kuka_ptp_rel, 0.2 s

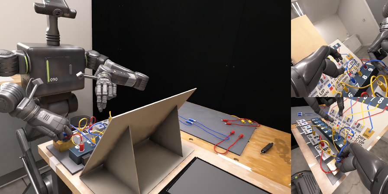R joints 78 67 -79 116 97 -47 22, 419 -162 928, -26 39 -88, 86 51 -3, 5, tips 16 36 124, 24 55 126, 7 57 125, -10 43 56, -22 42 51. L joints 73 31 -72 125 13 -61 68, 488 -47 1035, 51 -40 -76, -66 39 -64, 26, tips 15 -26 124, 23 -67 125, 6 -68 125, -10 -40 66, -21 -39 60. Torso joints 260. Base. Camera 998 -425 1292, -59 74 -32, 76 64 8

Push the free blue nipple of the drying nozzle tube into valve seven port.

R: PTP_REL {A1 -3.13, A2 2.56, A3 0.82, A4 0.46, A5 3.51, A6 5.43, A7 -5.11}
R: GRIP(0.0)
L: GRIP(26.0)
